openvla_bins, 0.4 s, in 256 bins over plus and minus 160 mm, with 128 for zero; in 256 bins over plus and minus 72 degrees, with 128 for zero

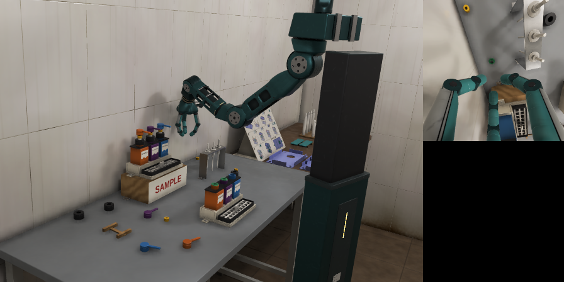R -115 -39 1971, -6 96 27, 29 28 -92, 31, tips 0 -24 153, 21 12 153, -20 12 152. Base. Camera 702, 6 -96 -28

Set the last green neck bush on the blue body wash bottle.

123 209 151 128 128 128 54 128 128 128 128 128 128 128 128 128 128 128 128
